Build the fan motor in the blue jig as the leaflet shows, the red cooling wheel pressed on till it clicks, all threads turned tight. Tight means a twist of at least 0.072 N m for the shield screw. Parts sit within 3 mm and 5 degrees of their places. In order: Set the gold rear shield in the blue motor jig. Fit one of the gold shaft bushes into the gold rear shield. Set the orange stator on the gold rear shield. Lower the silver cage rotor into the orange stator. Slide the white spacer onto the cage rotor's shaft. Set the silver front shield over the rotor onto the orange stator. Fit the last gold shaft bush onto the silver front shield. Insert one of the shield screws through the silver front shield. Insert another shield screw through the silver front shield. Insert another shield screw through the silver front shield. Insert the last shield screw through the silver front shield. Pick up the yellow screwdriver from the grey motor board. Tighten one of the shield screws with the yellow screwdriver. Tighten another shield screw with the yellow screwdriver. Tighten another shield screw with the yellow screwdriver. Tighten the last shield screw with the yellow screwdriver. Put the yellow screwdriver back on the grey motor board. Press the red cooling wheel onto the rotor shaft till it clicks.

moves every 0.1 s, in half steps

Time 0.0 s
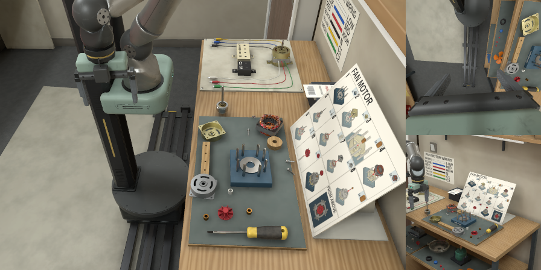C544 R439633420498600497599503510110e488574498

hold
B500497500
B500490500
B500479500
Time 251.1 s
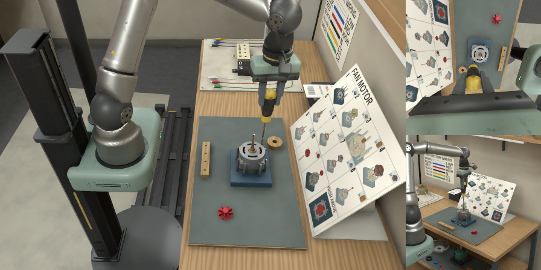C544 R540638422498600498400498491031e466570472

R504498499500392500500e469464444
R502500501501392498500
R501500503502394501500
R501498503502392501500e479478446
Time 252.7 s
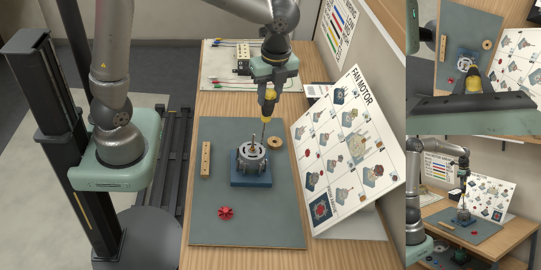C544 R540638423500600502593500537031e454558441

R496500499500406500500
R500500500502426501500
R501500498502458501500
hold
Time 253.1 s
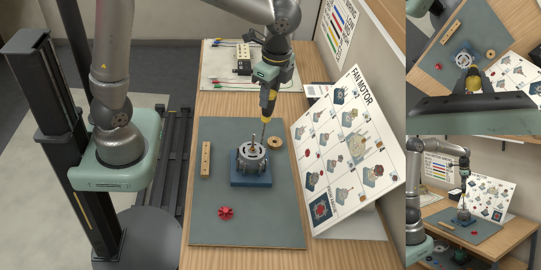C544 R540638423498600502567500574031e454558440

hold
R498498499500500500500
hold
R500500500
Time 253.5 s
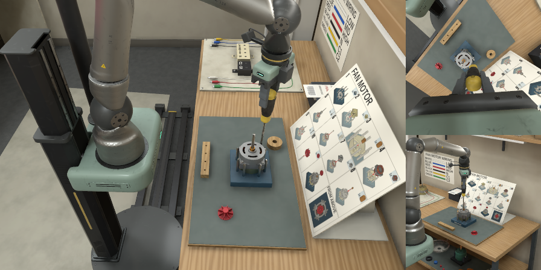C544 R539638423498600502567500574031e454557439

R502504501
R503508499
R501510498500502500500
R500506500500518500500
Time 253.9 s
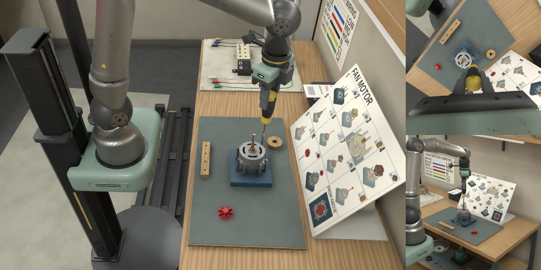C544 R540639423499600502569499573031e455558440

R499506502500542500500e501500509
R501506503500570500500
R503506503499592502500
R504506501500602500500
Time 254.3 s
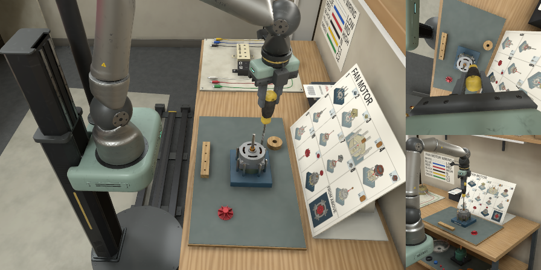C544 R540639423500600502597500524031e455558441

R504506501500606500500
R502504501500606500500e503502516
R504504501500606500500
R504504501498606499500
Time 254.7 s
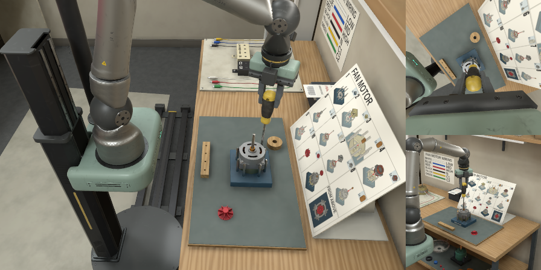C544 R541639423501600500584500446031e455558444

R503504499501604498500e503504520
R503504497501604498500
R503504499499606497500
R503504499498606499500
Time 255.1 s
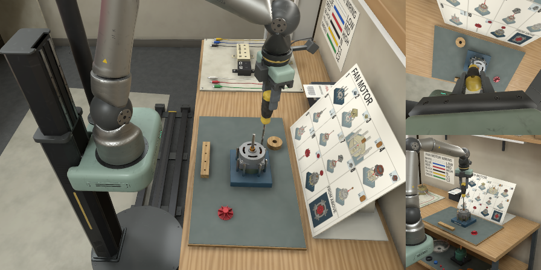C544 R541639423501600499521499402031e456559449

R503504497499606497500e512512538
R503504497499606497500
R503504499498606499500
R501504496497606497500e520522556
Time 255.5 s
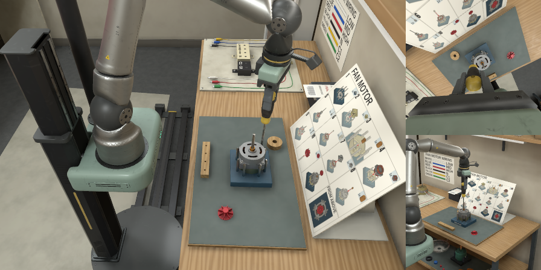C544 R541639422499600499444498417031e460562457

R499504497497606497500
R501504498496604499500
R501504498496602499500e531538562
R501504498496590499500
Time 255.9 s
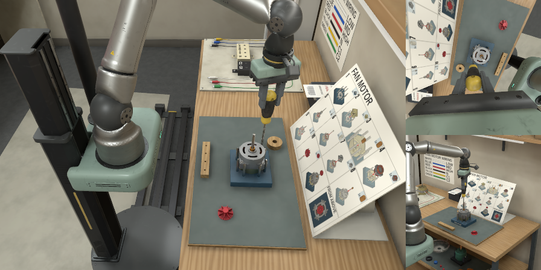C544 R540639422498600498402498479031e465568470

R498504499496574499500
R498504499498566499500
R498504499498566499500
R500504500498566499500e526536539
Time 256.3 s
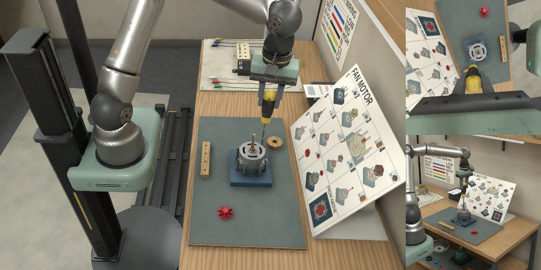C544 R540639422498600499404498528031e470574477

R500504500498566499500
R500504500497568501500
R498504499498568499500
R497504501498568499500
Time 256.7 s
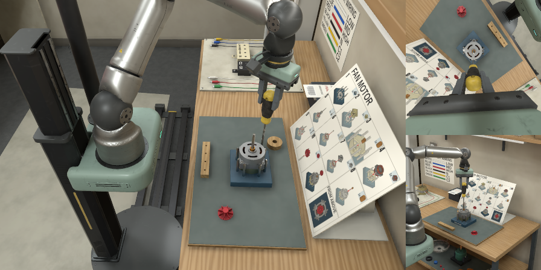C544 R540639422497600500428498570031e475581483

R499504502497564501500
R500504500497542501500
hold
hold
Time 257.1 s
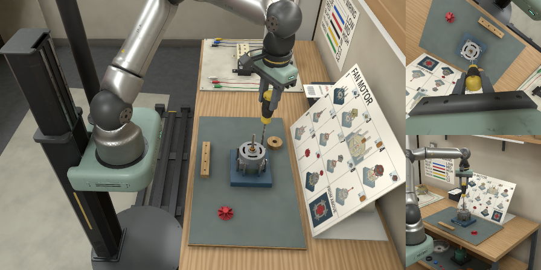C544 R539639422497600500445498584031e477584486

hold
R501504498498496499506
R501500498498490499500
R501486498497490501500
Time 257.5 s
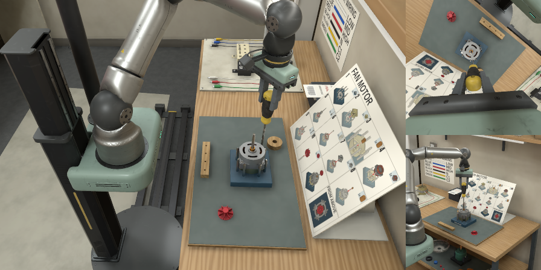C544 R540638422497600500442498581031e477584485

R501464498
R498432495500492500500e494480481
R495408485504480501500e493466461
R487408459508454507500
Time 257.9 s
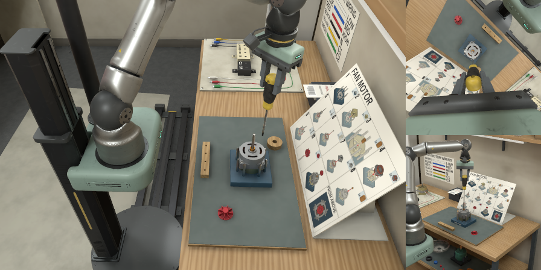C544 R539622419496600500431497573031e475579481

R480422438510430512500
R476444425512418513500
R476464425514414514500
R476480425514412514500e505478421
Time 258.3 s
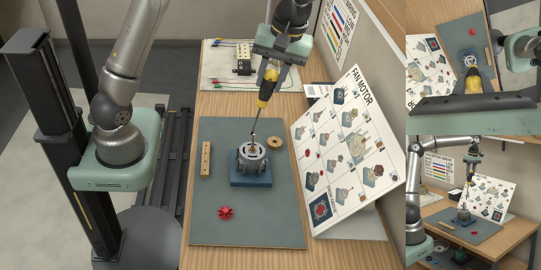C544 R533611403483599504403483517031e474568460

R474488425514412514500e508486435
R474496425517412512500e510490438
R476502424522414510500e514496437
R476510425528416512500e520504439
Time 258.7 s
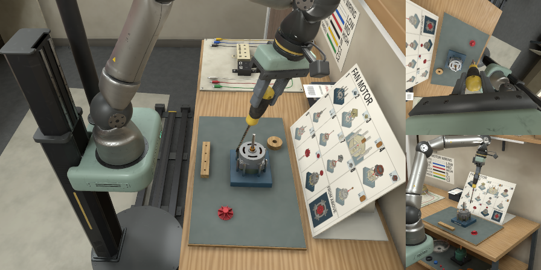C544 R528611386472596504416477451031e477566445

R474520425529416513500e525508443
R475540423532416511500e527512448
R475560427532418511500e527514454
R479584435526428509500e525516465
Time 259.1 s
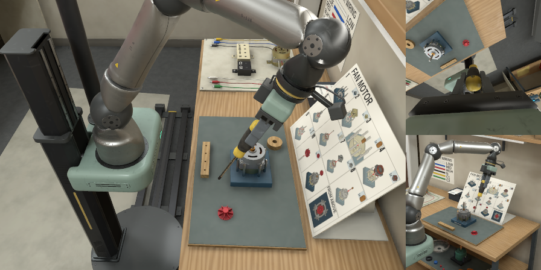C544 R522622370460592505463489408031e483569433

R483604447521440507500e526518475
R486614463515456505500e529518483
R492618476509472503500
R496608488506486502500
